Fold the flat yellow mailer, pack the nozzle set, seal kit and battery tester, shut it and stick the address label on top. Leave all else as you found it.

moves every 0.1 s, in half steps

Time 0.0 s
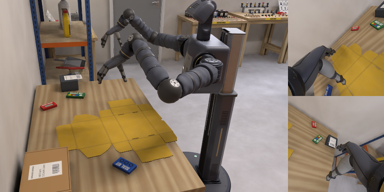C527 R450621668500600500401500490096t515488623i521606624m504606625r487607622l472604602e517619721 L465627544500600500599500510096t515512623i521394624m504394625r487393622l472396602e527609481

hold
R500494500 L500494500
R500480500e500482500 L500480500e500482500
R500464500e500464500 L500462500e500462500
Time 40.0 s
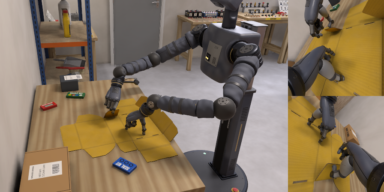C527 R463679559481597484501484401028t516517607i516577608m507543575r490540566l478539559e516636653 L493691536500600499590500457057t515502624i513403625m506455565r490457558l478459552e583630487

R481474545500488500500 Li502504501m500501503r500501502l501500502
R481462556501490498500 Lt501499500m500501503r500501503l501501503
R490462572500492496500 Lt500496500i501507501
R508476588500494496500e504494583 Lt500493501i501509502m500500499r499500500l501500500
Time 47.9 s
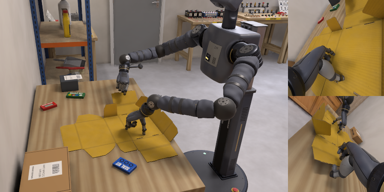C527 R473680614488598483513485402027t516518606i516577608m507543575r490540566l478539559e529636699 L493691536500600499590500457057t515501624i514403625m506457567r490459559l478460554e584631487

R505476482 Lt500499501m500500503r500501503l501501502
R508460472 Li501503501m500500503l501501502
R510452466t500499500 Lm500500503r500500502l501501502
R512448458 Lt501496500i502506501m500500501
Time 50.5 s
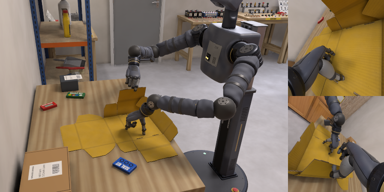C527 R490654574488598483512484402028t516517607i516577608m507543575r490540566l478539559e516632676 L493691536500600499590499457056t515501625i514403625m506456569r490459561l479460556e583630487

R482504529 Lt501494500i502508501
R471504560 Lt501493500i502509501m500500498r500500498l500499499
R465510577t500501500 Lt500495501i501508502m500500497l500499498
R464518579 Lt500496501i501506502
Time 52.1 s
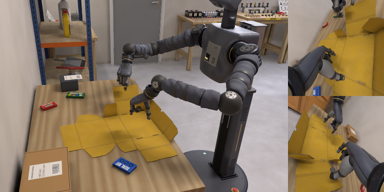C527 R478657587493599493491492401040t515510615i515585617m507543575r490540566l478539559e517629684 L501667533503600498590497456053t515500625i515407626m506456574r490460566l479461559e586620481

R508506446506518494500t500494509i500502507 L596490476502504501500t500495500i500506501m500500499l501500499
R508506446506518494500t500497505i500502504 L600506476t500503500i500497500m500500501r499500500
R504508448508518495500t500495506i500503506 L602514477500504500500t500509499i500490499r500500501l500500501
R504514448509518494500t500498503i500503503 L602514477500504500500t500510499i500490499e598472470
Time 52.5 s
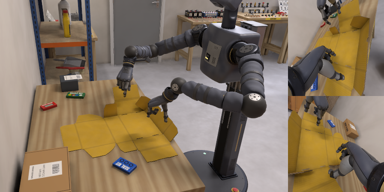C527 R480659576497600499478498402048t515504623i515589624m507543575r490540566l478539559e514629674 L522667528501600498589498454056t515501625i515405626m506456574r490460565l479461559e606618473

R504526448507518493500t499494502i500507502 L602512477i500494499
R505542451506518494500t500498501i500503501 L602512477503502499500t500504499i500497499
R504570464504514498500t500495500i500505500 L600512476503504499500
R504594479503508499500 L600512476502504501500i500498500
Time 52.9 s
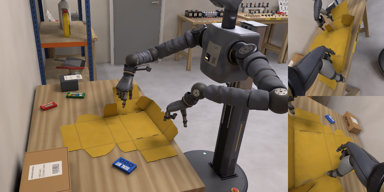C527 R481670567501600503467503406054t515499624i515595625m507543575r490540566l478539559e514632663 L544670523501600500588499452063t515506624i515401625m506456574r490460566l479461559e627610469

R503604492501504498500 L599514478500504500500t500501500
R501598498 L593520481500504500500
R499576502e514524500 L560544481
R500552500 L524566484
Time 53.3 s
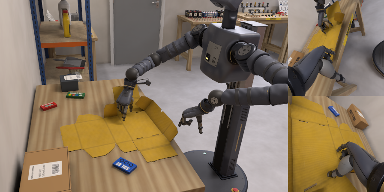C527 R481687567502600503466504406057t515498624i515596625m507543575r490540566l478539559e518640661 L559675520500600500587500450065t515507624i515399625m506456574r490460566l479461559e645599470

R498538499 L498570489
R498532499 L490558494
R499528502 L492532497
R501538506i500502500
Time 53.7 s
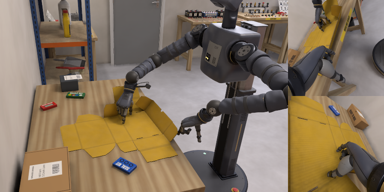C527 R481691566500600500466500406056t515498624i515594625m507543575r490540566l478539559e519642661 L559686518500600500587500450064t515507624i515399625m506456574r490460566l479461559e641604470

R501540506
R500538504i501503500
hold
Ri501505500
Rt500501501i501505500
Ri501506500
L493504496
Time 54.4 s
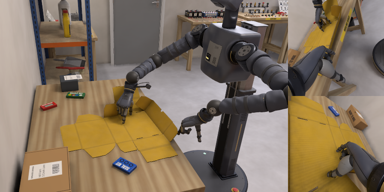C527 R481691566499600499466499406056t515497625i515593626m507543575r490540566l478539559e520642662 L559686518500600500587500450064t515507624i515399625m506456574r490460566l479461559e641604470

Rt500501500i501507499 L490504494
Rt500502500i501503499r500500499 L489504495
Rt500507501i501495501m500500498r500500498l500501499
Rt500514501i501489501m500500497r500500497l501500497
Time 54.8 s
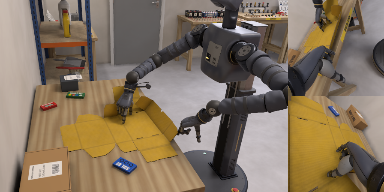C527 R481691566500600499466499406056t515497625i515593626m507543574r490540566l478539559e520642662 L558686518500600500587500450064t515507624i515399625m506456574r490460566l479461559e641605470

Rt500513501i501490501m500500497r500500497l501501497
Rt500512501i501491500m500500497r500500497 L493504496
Rt500510501i501492501m500500497r500500497l501501498 L475510491503490502500
Rt501507501i501496501m500500497r500500497l500500498 L452516486504476505500
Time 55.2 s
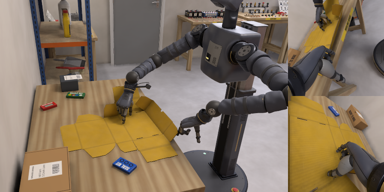C527 R481691565500600500466500406053t515500625i514592626m507543570r490540562l479540556e519642661 L557687517499600500588501453064t515507624i515399625m506456574r490460566l479461559e640605470

Rt500504500i501498500m500500497r500500497l500500498 L449514487503466507500
Rt500502500i501500500m500500497r500501498l500501498 L460508489501462506500
Rt500501500i501501500m500501498l500501499 L468504494501464503500
Rm500500501r500501501l500500501 L465500499500466500500
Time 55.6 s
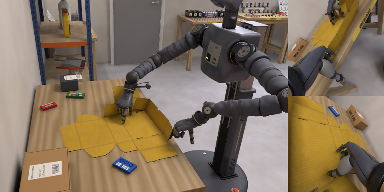C527 R481691566500600500466500406053t515500625i514592626m507544567r490541559l479541553e519642661 L549689515495600501597505476064t515507624i515400625m506456574r490460566l479461559e637611470

Rt500499500i501502500m500500503r500500502l500499502 L458496502500474500500i500499500
Rr500500503l500499503 L454496502500484500500t500498500i500501500
Rm500500503 L450490504501492498500t500495501i500504501e462516500
Rr500500502l501500502 L450482511500498496500t500485502i500514502m500500497r500500498l500500498
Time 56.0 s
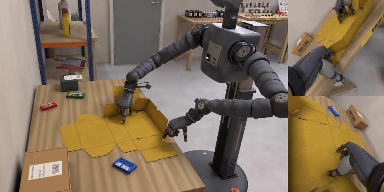C527 R481691566500600500466500406052t515500625i514592626m507544570r490541562l478540556e519642661 L540687516495600501599505489059t515505625i515405627m506456574r490460566l479461559e630616470

Ri501503500m500500502r500500502 L453468522499500490500t501476503i501520502r500500497
Rm500500502l501500501 L461458532498504485500t501472501i501525500m500500497l501500497
Rl500500501 L471454541497506482500t501481500i501515499m500500497r500500497
Rt500498500 L480456546498506485500t500488499i500506498m500500497r500500497l501499498
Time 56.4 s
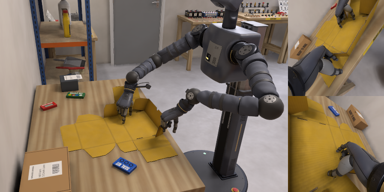C527 R481691566500600500466500406052t515500625i515592626m507543572r490541564l479540558e519642661 L533678523504600499599496488017t516478627i517435628m506456570r490460563l479461556e619618471

Rr500500501 L487466554499504487500t500496499i500497499m500500497l500500498
L494478558t500494499i500501498m500500497r500500497l500500498
Rl500500501 L503492559500500496500t501493498i501503498m500500497l500500498
Rm500500501 L510504556t501491496i501506496m500500497r500499497l500499498
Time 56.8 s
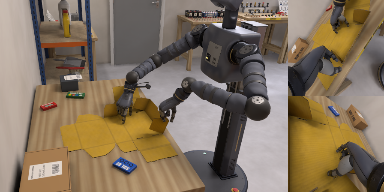C527 R481691566500600500466500406052t515500625i515592626m507543572r490541565l479540558e519642661 L533673534510600498599490486009t516471626i517438626m506456567r490460559l479460554e609622473

L514514552t499526499i498470499m500500503r500500502l500500502
L519522545i498462499m500500509r500500507l500501506
L520526536i498460497
L518528528i500477495m500500505r499499504
